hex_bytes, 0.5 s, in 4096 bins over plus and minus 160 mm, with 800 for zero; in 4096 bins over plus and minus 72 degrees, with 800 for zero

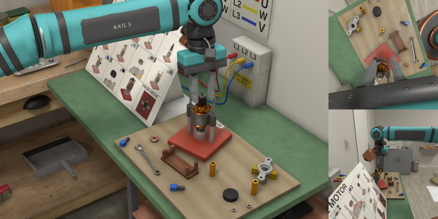R 96 657 1020, 7 99 -16, -92 0 -39, 34. Camera 853, 0 56 83, 100 0 0

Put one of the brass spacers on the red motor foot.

8E08478CA7EA6D29F8B0D
